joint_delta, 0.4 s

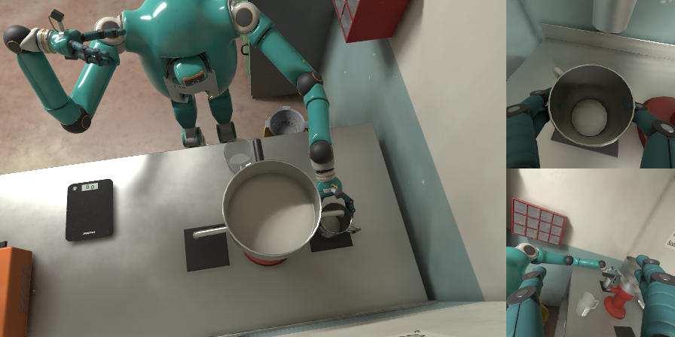R joints 77 38 30 120 -71 95 -94, 283 -146 530, 16 98 -7, 91 -12 39, 126, tips 0 -75 146, 12 74 147, -12 74 147. L joints 63 50 -27 62 41 -59 115, 737 423 117, 75 13 -65, 18 -98 1, 92, tips 0 56 145, 12 -54 147, -12 -52 147. Torso joints 487. Camera 964 133 1252, -36 4 -93, 15 99 -1

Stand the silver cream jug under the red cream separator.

R500500500500500500500500 L491495500499494510503485t500466497i500531497m500530497
